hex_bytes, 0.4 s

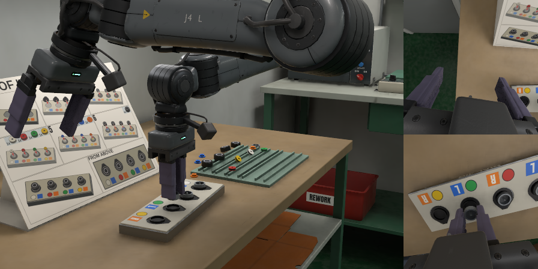R -55 369 1025, 1 100 0, 49 0 87, 23. L -250 202 851, -43 90 11, 58 18 80, 94. Base. Camera 430, 0 24 97, 100 0 0

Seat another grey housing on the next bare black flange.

8017E3837800800800FFF800800800800800800000800800800
